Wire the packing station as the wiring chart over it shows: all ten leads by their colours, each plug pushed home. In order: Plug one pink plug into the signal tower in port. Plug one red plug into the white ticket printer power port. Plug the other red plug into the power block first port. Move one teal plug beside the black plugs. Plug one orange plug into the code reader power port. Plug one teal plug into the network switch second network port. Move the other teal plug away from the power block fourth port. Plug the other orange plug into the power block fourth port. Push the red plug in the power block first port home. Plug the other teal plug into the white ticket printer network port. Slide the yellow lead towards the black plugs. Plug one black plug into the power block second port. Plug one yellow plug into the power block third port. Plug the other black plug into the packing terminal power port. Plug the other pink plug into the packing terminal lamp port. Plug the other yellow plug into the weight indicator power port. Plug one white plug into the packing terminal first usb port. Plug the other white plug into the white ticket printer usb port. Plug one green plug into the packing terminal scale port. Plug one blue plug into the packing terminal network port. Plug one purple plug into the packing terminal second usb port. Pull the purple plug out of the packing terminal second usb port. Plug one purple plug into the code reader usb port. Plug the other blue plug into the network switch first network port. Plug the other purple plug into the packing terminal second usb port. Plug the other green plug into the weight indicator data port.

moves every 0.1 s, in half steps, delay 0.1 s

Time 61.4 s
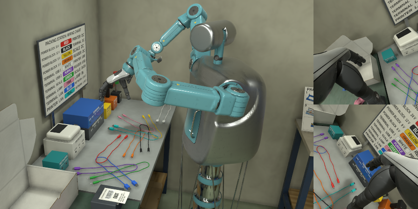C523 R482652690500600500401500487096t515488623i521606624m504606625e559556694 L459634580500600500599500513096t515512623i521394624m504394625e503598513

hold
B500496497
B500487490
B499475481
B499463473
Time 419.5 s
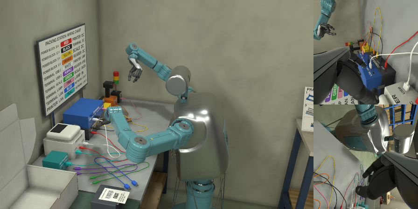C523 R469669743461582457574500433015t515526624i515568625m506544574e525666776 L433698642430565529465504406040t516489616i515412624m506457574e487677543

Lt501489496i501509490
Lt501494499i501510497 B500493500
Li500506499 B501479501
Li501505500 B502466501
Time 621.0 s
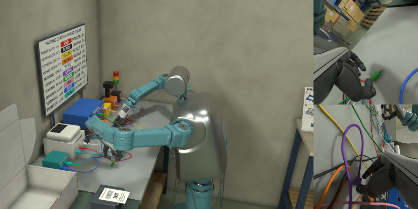C523 R445735716443581516472500404010t515529625i515565625m506543574e527683782 L452736610502600507405500530013t517473607i518433608m507457574e470677563

R500510500
R500504500
hold
hold
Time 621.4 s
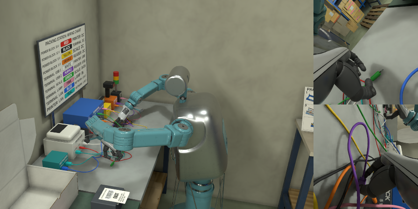C523 R445738716443581516472500404010t515529625i515565625m506543574e527684782 L452736610502600507405500530013t517473607i518433608m507457574e470677563

hold
Rt500506500i500496500
hold
Rt500506500i500496500
Rt500505500i501495500
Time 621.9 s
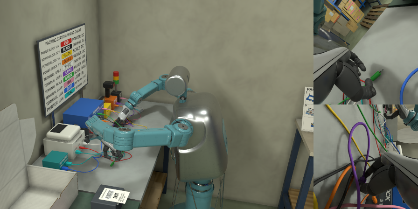C523 R445738716443581516472500404003t515534625i515561625m506543574e527685782 L452736610502600507405500530013t517473607i518433608m507457574e470677563

Rt500505500
Rt500505500i501495500
Rt500504498i500496498
Rt501511496i501489496m500500497
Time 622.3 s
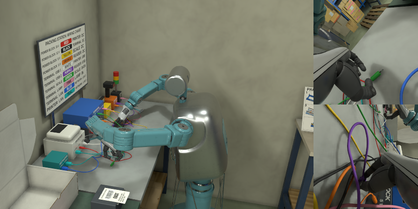C523 R445738716443581516472500404000t515537625i516558626m506543574e527684782 L452736610502600507405500530013t517473607i518433608m507457574e470677563

Rt502518492i503483492
Rt502519492i503482493m500500497
Rm500500497
Rm500500497
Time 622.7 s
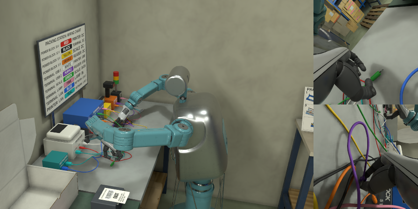C523 R445738716443581516472500404000t515539624i516558625m506544571e527684782 L452736610502600507405500530013t517473607i518433608m507457574e470677563

R500496500m500500497
R500488500m500500497
R500474500
R500460500i503482492m500500497
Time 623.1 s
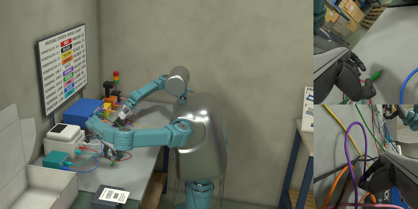C523 R445735716443581516472500404000t515539624i516558625m507544567e527683782 L452736610502600507405500530013t517473607i518433608m507457574e470677563

R500462500
R500480500m500500497
hold
hold
